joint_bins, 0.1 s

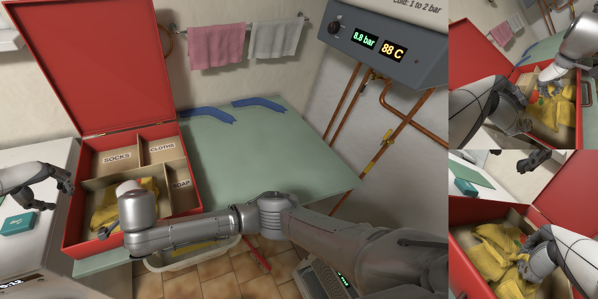R joints 43 4 -75 98 -1 -81 69, 513 204 46, 16 7 -98, 89 42 17, 7, tips 18 45 129, 24 65 133, 7 70 133, -11 71 131. L joints 11 95 -28 140 63 -35 25, 481 336 193, 6 -5 -100, -79 61 -8, 28, tips 15 -28 134, 25 -73 135, 6 -72 135, -11 -73 131. Torso joints 799. Base. Head -12 46. Camera 133 -13 648, 68 -14 -72, -20 -98 0

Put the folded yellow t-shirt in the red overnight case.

128 128 128 128 128 128 128 0 128 128 128 128 127 128 128 128 128 128 127 128 128 128 128 128 128 128 128 69 128 128 128 128 128 128 128 128 128 128 128 128 128 128 128 128 128 128
